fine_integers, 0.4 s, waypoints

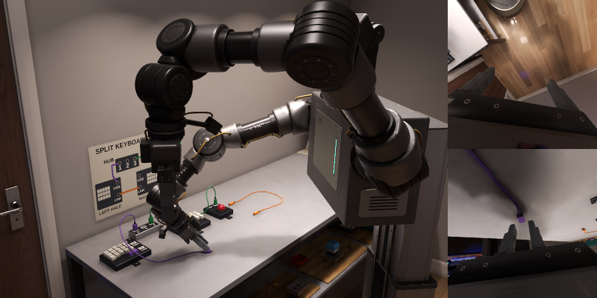R 457 -274 32, -65 -7 -76, 11 -99 0, 26. L 534 348 494, 0 0 -100, 0 100 0, 110. Base. Camera 487 1058 816, -7 -95 -30, -100 7 0
45725,-27353,3232,29106,1582,-10729,2617,53401,34793,49420,5,-31410,2,11000,0,0,0

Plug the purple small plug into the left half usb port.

45560,-27390,1631,29177,1456,-10537,2617,53404,34865,49398,9,-31411,-4,11000,6,-3,7
